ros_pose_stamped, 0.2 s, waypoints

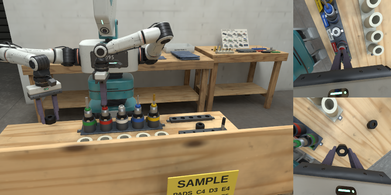R 432 -274 136, 0 0 -100, 53 -84 0, 50. L 334 -33 163, 0 0 -100, 99 -14 0, 9. Base. Camera 1347 31 611, -91 14 -39, 14 99 1
right_pose: {position: {x: 0.4323, y: -0.2739, z: 0.1362}, orientation: {x: 0.960, y: 0.278, z: 0.000, w: 0.001}}
right_gripper: {position: 0.0495}
left_pose: {position: {x: 0.3343, y: -0.0332, z: 0.1634}, orientation: {x: -0.754, y: -0.657, z: 0.002, w: 0.000}}
left_gripper: {position: 0.0091}
base: {forward: 0.0000, left: 0.0000, turn_left: 0.000}

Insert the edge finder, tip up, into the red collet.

right_pose: {position: {x: 0.4324, y: -0.2740, z: 0.1366}, orientation: {x: 0.960, y: 0.278, z: 0.000, w: 0.001}}
right_gripper: {position: 0.0395}
left_pose: {position: {x: 0.3343, y: -0.0332, z: 0.1514}, orientation: {x: -0.754, y: -0.657, z: 0.002, w: 0.000}}
left_gripper: {position: 0.0002}
